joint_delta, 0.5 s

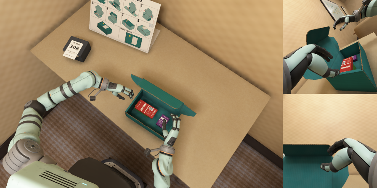R joints 10 16 -20 126 -12 -28 80, 498 -92 231, 71 64 -29, 62 -36 70, 36, tips 12 15 104, 18 65 105, 4 64 105. L joints 31 48 -22 99 121 -55 -29, 502 140 144, 9 -57 -81, -44 71 -55, 36, tips 13 -15 105, 18 -64 105, 3 -64 105. Torso joints 242. Base. Camera 235 -139 1144, 30 21 -93, 56 -83 -1

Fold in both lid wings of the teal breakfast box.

R534488627553867111661501t500500500i500499500m500500500 L432484541460580615635500t500500500 B500500500
